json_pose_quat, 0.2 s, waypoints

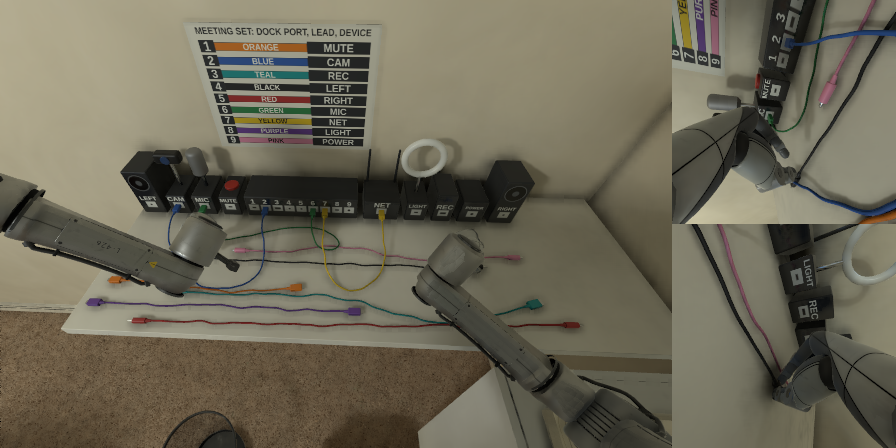R 570 -347 16, -3 -64 -77, 100 -4 0, 0, tips 17 39 135, 18 61 136, 7 48 73, -11 44 64. L 602 363 44, 4 64 -77, -100 5 0, 7, tips 16 -34 135, 17 -67 136, 7 -47 80, -11 -43 71. Base. Head 0 47. Camera 135 1 632, 68 0 -73, 0 -100 0
{"right": {"position": [0.570, -0.347, 0.016], "rotation": [0.237, 0.679, 0.650, -0.248], "gripper": 0.000, "thumb": [0.017, 0.039, 0.135], "index": [0.018, 0.061, 0.136], "middle": [0.007, 0.048, 0.073], "ring": [-0.011, 0.044, 0.064]}, "left": {"position": [0.602, 0.363, 0.044], "rotation": [0.249, -0.647, 0.682, 0.235], "gripper": 0.007, "thumb": [0.016, -0.034, 0.135], "index": [0.017, -0.067, 0.136], "middle": [0.007, -0.047, 0.080], "ring": [-0.011, -0.043, 0.071]}, "base": [0.000, 0.000, 0.000], "head": [-0.001, 0.819]}

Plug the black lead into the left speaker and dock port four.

{"right": {"position": [0.569, -0.359, 0.016], "rotation": [0.235, 0.679, 0.650, -0.248], "thumb": [0.019, 0.053, 0.130], "index": [0.020, 0.048, 0.131], "middle": [0.007, 0.048, 0.070], "ring": [-0.011, 0.045, 0.061]}, "left": {"thumb": [0.016, -0.033, 0.135], "middle": [0.006, -0.047, 0.079], "ring": [-0.011, -0.044, 0.070]}, "head": [-0.002, 0.819]}
